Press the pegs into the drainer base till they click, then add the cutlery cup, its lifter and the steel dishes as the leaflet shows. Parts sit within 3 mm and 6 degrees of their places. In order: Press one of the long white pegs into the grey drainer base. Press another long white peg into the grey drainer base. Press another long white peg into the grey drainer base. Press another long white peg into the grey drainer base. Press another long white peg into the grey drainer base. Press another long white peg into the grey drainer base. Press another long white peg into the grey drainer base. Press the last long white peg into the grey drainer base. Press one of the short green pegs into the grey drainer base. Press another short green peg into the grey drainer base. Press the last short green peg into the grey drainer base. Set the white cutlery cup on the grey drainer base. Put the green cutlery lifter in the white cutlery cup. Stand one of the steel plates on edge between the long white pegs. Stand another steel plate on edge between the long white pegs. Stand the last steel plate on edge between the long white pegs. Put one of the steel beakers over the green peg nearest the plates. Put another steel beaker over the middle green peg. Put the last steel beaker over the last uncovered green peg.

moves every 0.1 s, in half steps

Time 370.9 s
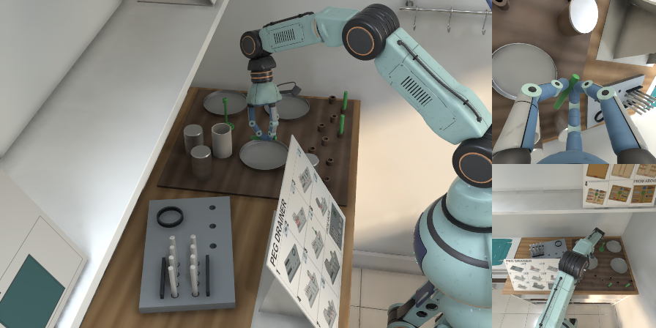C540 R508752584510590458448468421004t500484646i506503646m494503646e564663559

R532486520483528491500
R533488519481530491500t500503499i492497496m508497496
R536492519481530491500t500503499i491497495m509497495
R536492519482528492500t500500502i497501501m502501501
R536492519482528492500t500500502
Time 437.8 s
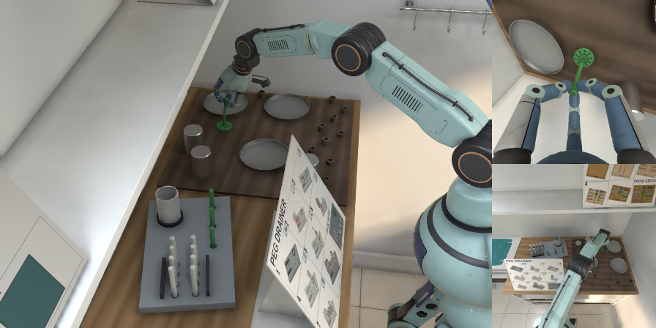C540 R477759639467590527449507414010t500488646i511507645m488508645e561678568

Rt500521487i476485482m525484481
Rt500520488i477486483m524485482
Ri478486484m524485483
Rt500519489m523485483
hold
R500492497i479486485m522485484
R499476490500498500500
R499464472500496500500
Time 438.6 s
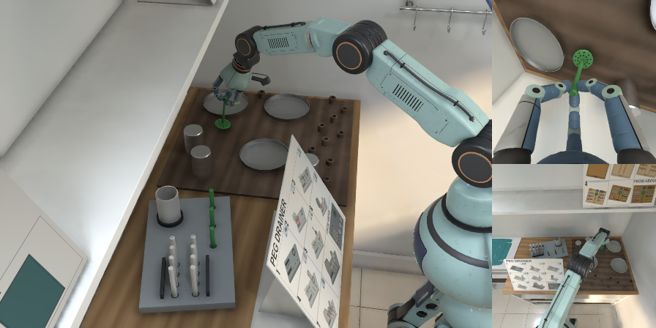C540 R476756637467590527450507414010t500487646i511507645m488507645e561676567

R501458448500492500500
R501456426501488501500
R500454414503486503500
R496454404501486501500
R496456401501486501500t500518490i479487486m521485485
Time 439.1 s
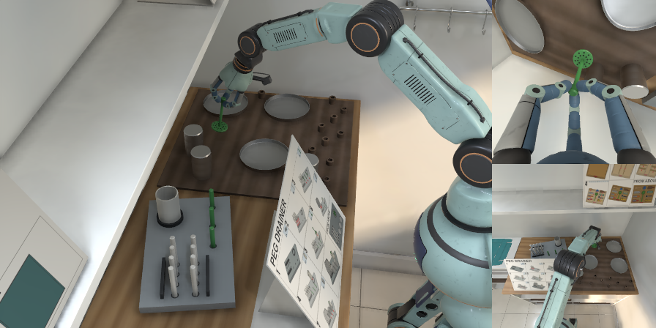C540 R476744615462589525460508409010t500487646i511507645m488507645e565658555

R493460401501484501500
R489462399500484503500
R483466402500484503500
R479470400500484503500t500518490i480487486m521486486
R478474398500484503500i481487486m520486486
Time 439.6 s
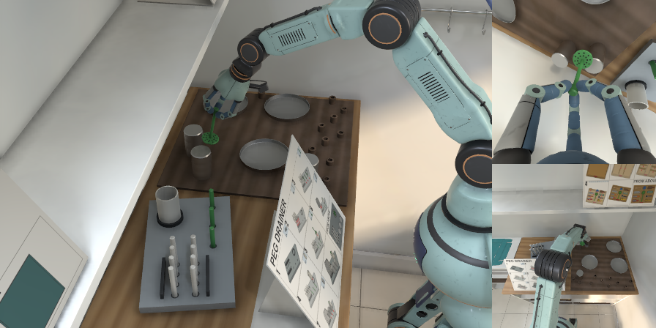C540 R472735587456587520474508404010t500487646i511507645m488507645e570645540

R475476398501484504500t500517490
R469478398501484504500i481488487m519486487
R465482399501484504500
R464486401503484503500
R461490398500484503500
